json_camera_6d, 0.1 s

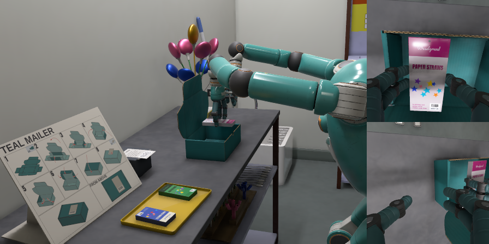R 216 -92 1861, -9 99 -12, -36 -14 -92, 49, tips 0 -34 146, 12 32 147, -12 33 147. L 145 -5 1720, 6 96 27, -37 27 -89, 51, tips 0 34 145, 12 -35 146, -12 -34 146. Base. Camera 593, -6 -96 -28
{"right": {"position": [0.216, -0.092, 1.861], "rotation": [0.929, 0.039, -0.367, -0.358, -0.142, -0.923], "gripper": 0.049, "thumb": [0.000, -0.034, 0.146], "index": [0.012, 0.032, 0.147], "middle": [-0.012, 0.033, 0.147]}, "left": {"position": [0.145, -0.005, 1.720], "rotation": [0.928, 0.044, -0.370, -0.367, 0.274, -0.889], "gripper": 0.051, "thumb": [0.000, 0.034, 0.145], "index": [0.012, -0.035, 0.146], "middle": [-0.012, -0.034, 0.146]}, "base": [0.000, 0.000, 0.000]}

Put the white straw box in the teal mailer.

{"right": {"position": [0.216, -0.092, 1.861], "rotation": [0.929, 0.039, -0.367, -0.358, -0.142, -0.923], "gripper": 0.050, "thumb": [0.000, -0.034, 0.146], "index": [0.012, 0.033, 0.147], "middle": [-0.012, 0.033, 0.147]}, "left": {"position": [0.145, -0.004, 1.719], "rotation": [0.930, 0.045, -0.365, -0.362, 0.280, -0.889], "gripper": 0.036, "thumb": [0.000, 0.025, 0.144], "index": [0.012, -0.028, 0.145], "middle": [-0.012, -0.028, 0.145]}, "base": [0.000, 0.000, 0.000]}
